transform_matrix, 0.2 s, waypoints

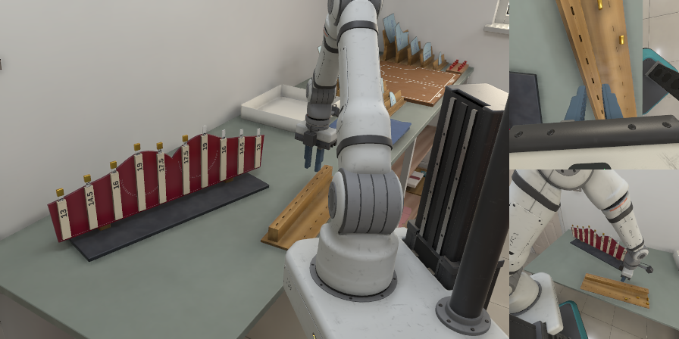R -55 -511 126, 1 0 -100, -62 79 0, 22. Base. Camera 461 682 768, -25 -85 -46, -97 26 4
matrix: -0.785 -0.619 0.006 -0.055 -0.619 0.785 -0.001 -0.511 -0.004 -0.004 -1.000 0.126; gripper: 0.022
base: 0.000 0.000 0.000

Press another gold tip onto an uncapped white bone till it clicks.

matrix: -0.769 -0.640 -0.002 -0.105 -0.639 0.769 -0.010 -0.507 0.008 -0.007 -1.000 0.106
